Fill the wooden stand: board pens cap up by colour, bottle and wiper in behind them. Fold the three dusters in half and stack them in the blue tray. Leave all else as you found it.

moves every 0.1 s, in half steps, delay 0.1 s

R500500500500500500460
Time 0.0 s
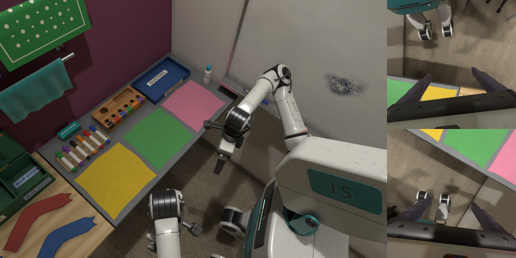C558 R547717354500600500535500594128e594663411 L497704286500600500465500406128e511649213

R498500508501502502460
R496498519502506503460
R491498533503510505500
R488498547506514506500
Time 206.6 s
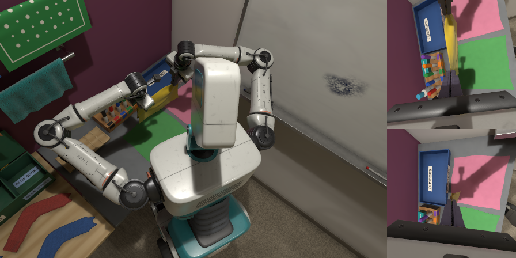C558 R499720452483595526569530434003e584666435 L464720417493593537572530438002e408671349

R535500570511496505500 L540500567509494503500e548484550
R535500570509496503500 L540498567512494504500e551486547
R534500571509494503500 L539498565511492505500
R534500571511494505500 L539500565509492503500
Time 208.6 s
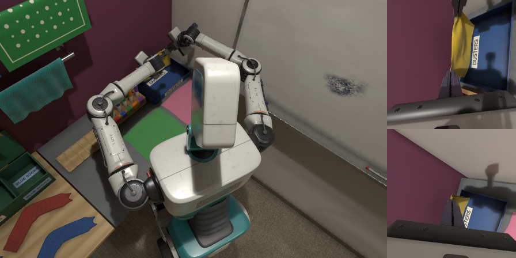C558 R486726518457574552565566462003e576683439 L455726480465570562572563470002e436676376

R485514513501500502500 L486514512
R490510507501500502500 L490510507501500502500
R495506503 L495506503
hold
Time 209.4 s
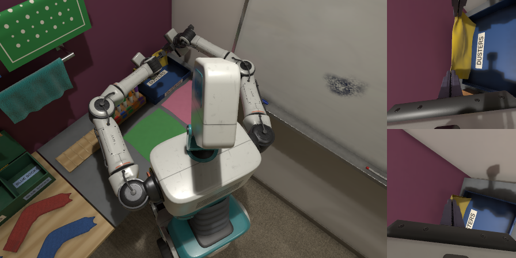C558 R482730521456572553564567463003e571685439 L451730483463569563571564472002e437679376

hold
hold
hold
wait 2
R503502498 L503502498
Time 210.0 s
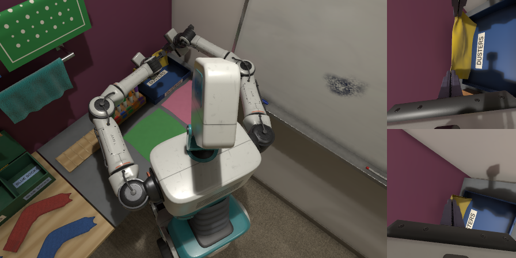C558 R482730521456572553564567463003e571685439 L451730483463569563571564472002e437679376

R508506494 L506506494499500498500
R512510492 L510510490
R514514488499500498500 L514512488498500497500
R517518486496500498500 L517518486496502498500
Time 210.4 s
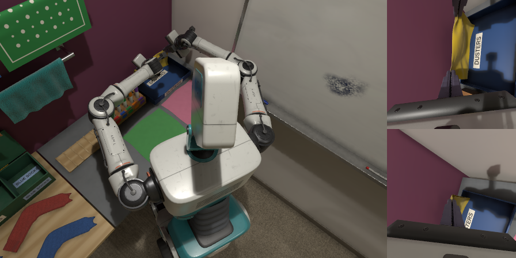C558 R484732520456572553564567463003e574686439 L453731481464569562572563471002e437679376

R519522485493500497500 L519524485496502498500
R519526485493500497500 L519526485493502497500
R517526486495500496500 L519526485493502497500
R519526485495502496500 L519526485493502497500
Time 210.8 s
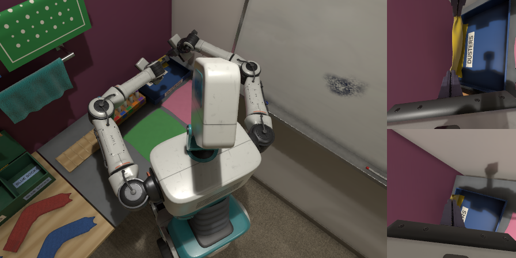C558 R488737516457575550566564460003e578687440 L456736478466573560573561468002e436680376

R519526485495502496500 L519526485493502497500
R519526485495500496500 L519526485493502497500
R519526485492500496500 L519526485493502497500
R519526485492500496500 L519526485493502497500
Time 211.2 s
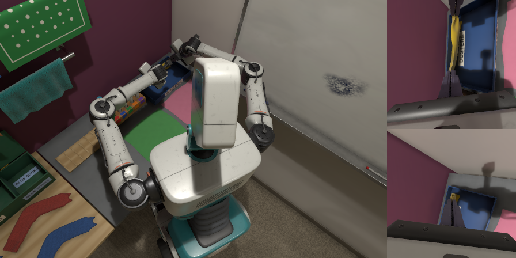C558 R492742513460578547567560457003e581688440 L461742475468576557573557464002e437682377

R519526485493502497500 L520526484493502497500
R520524484493502497500 L520524484493502497500
R520524484493500497500 L519524485493502497500
R520524484492500498500 L519524485492502498500
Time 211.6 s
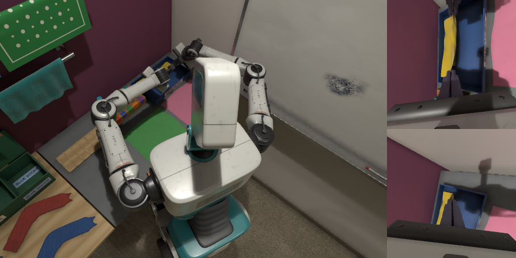C558 R496748509462582544568556453003e584690440 L465748471471579553574554460002e437684378

R520524484492500498500 L520524484492502498500
R516520484493500497500 L519520485493500497500
R515518487493502497500 L517518486493500497500
R513514491 L514514488
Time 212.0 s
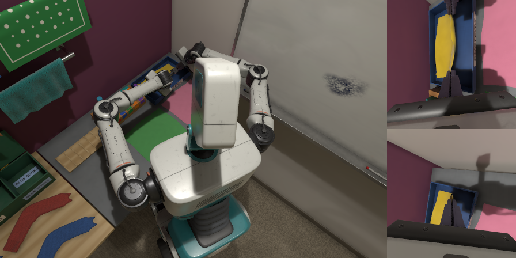C558 R500753506464585539569553450003e588691439 L469753468473583549574551456002e439686378

R512512492496500498500 L510512493497502499500
R507510493 L507510496497502499500
R504508495497500499500 L505506497497500499500
R503504498 L502504496
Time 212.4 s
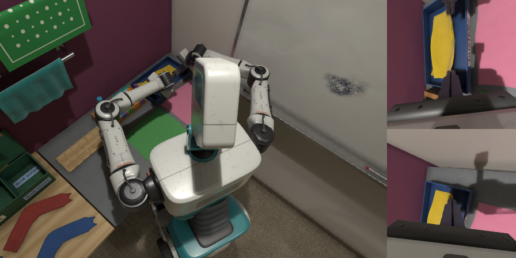C558 R502755504465586537569551449003e589692439 L471755466473584547574549454002e440687379

hold
L500500500
hold
R498498501
R497494502 L497494502
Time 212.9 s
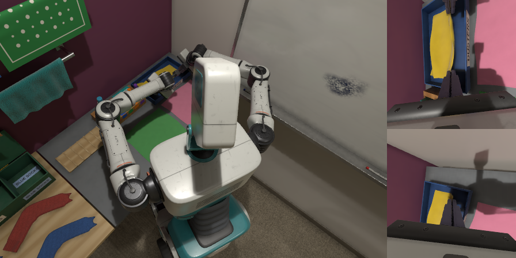C558 R503756504465586537569550448003e590692439 L472755466473584547574549454002e440687379

R493488504503500501500 L494488506502500499500
R490482507 L491482508503500501500
R487478509506500501500 L488478511506500501500
R483470514506500501500 L482470512506498501500
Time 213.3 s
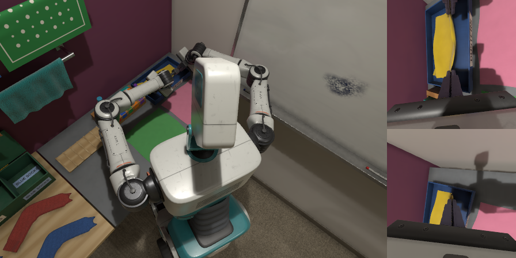C558 R501753505464585538569551449003e589691439 L470753467473583548574550455002e439686379

R481466515507500500500 L480466516506498501500
R480464516508500502500e486482500 L480464516508500502500
R480464516508498502500e487482499 L480464516508498502500
R480462516508498502500e486486500 L480462516508498502500
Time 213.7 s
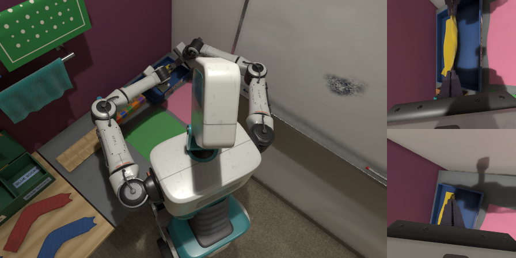C558 R497745509463583543569555452003e585688439 L466745471472580553574553459002e437683378

R481464515507500503500e487488499 L480464516507498503500
R480464516508500504500 L481464515507498503500
R481464518508500504500 L481464515507498503500
R480462516508498504500 L481462515509498503500
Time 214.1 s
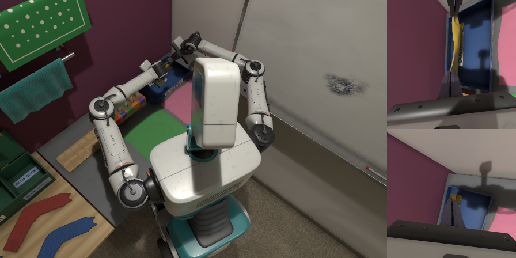C558 R492737512461579547568559456003e582685440 L461737474470577556574556463002e437680377

R481462515508498504500 L481464515509498503500
R481462515507500503500 L480464516508498504500
R481464515505500504500 L480464516507498503500
R480470516506498506500 L481470515507498503500
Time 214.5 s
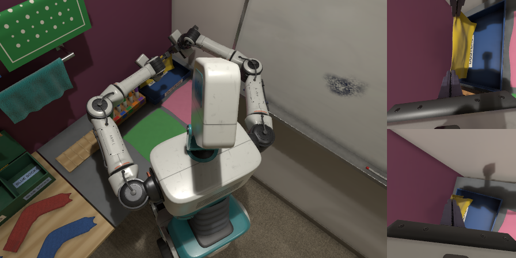C558 R488729516459576550566563459003e578683439 L457729478467573560573560468002e436677376

R482476517506498506500 L481476515505498504500
R483484514 L483482514503498505500
R483488511504500502500 L485488513502498503500
R487492509 L488492511
